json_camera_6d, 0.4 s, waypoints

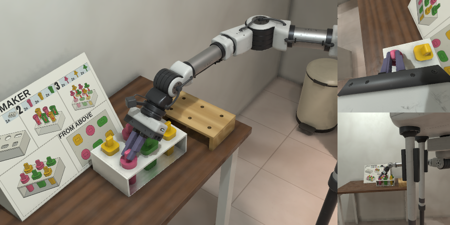R -110 114 1227, -49 87 5, -72 -44 53, 11. Base. Camera 998, -1 -76 -65
{"arm": {"position": [-0.110, 0.114, 1.227], "rotation": [-0.484, -0.220, -0.847, -0.725, -0.441, 0.529], "gripper": 0.011}, "base": [0.000, 0.000, 0.000]}

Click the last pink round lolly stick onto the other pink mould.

{"arm": {"position": [-0.110, 0.114, 1.227], "rotation": [-0.485, -0.218, -0.847, -0.725, -0.441, 0.529], "gripper": 0.026}, "base": [0.000, 0.000, 0.000]}
